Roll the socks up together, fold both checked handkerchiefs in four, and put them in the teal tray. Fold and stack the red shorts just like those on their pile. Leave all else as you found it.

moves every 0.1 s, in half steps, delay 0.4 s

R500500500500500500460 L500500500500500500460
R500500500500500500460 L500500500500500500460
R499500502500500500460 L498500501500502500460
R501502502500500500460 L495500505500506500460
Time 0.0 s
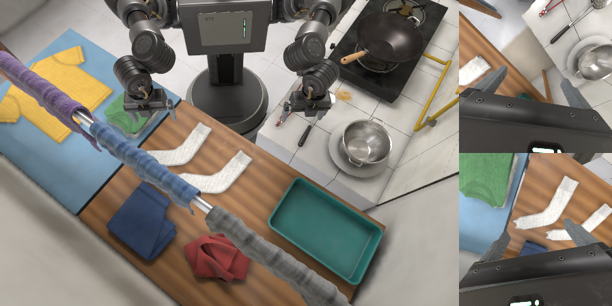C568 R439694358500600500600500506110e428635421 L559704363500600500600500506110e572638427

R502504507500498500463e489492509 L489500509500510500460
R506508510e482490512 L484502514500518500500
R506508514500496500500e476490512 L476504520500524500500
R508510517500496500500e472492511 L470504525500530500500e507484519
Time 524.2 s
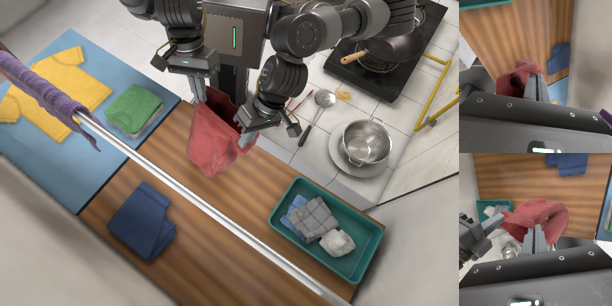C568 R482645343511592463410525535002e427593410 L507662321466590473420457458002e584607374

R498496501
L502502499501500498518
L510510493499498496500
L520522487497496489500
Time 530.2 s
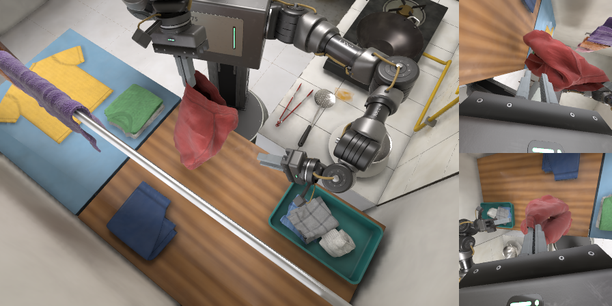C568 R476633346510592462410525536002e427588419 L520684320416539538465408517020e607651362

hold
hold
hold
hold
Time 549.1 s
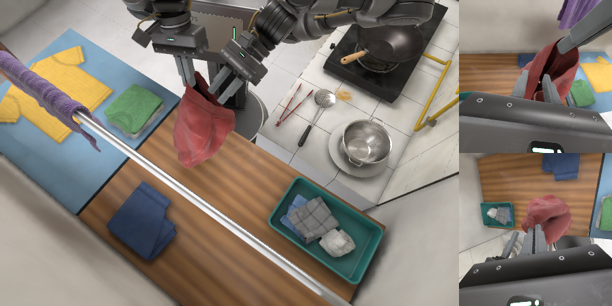C568 R476633346510592462410525536002e427588419 L489645345435551444438506578030e596607383

L488524490
L493526494
L499524496
L503522497
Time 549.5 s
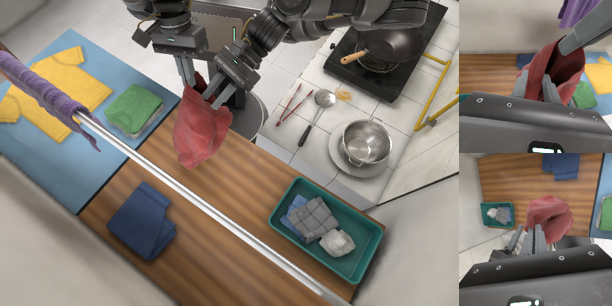C568 R476633346510592462410525536002e427588419 L485648343435551444438506578030e592607379

L502516499
L502510501
L500504500
hold
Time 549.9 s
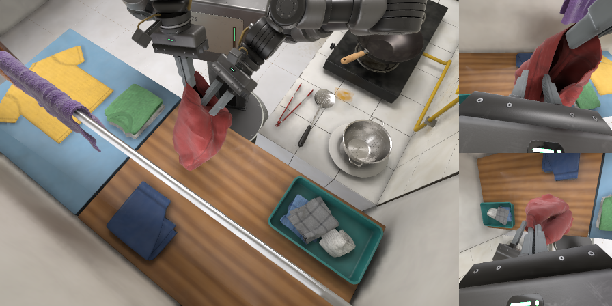C568 R476633346510592462410525536002e427588419 L484653342435551444438506578030e590608377

hold
hold
hold
hold
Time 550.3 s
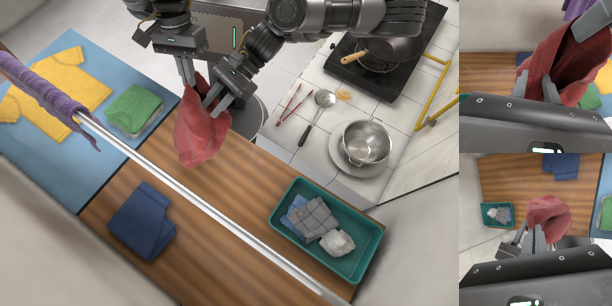C568 R476633346510592462410525536002e427588419 L485654341435551444438506578030e591610376

hold
hold
hold
hold
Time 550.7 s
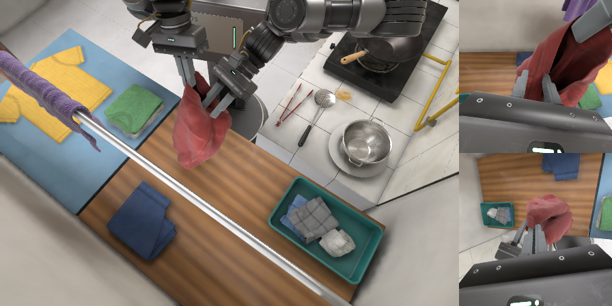C568 R476633346510592462410525536002e427588419 L485654341435551444438506578030e591610376

hold
hold
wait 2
L501498502502502501500
L505494504504506501500
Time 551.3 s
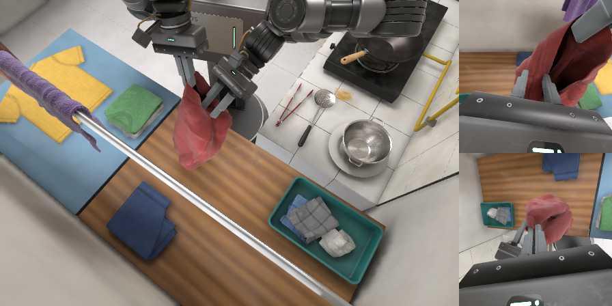C568 R476633346510592462410525536002e427588419 L485654341435551444438506578030e591610376

L509488505503508503500
L513482506507512504500
L517478507509516505500
L517478507511520505500
